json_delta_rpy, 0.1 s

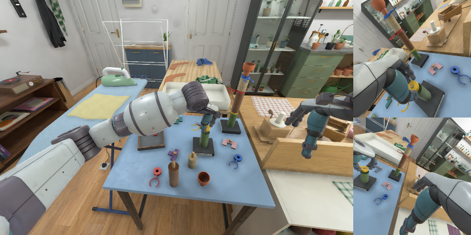R 648 -248 1069, 0 0 -100, 100 0 0, 119, tips 21 -14 152, 30 130 154, 6 130 155. L 772 44 925, 4 1 -100, -94 33 -3, 32, tips 20 -31 153, 33 -85 154, 9 -83 155. Head 18 38. Camera 223 26 1389, 75 24 -61, 31 -95 0

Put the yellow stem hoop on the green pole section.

{"left": {"position": {"x": 0.3, "y": 0.1, "z": -4.5}, "grip": 0.14}}
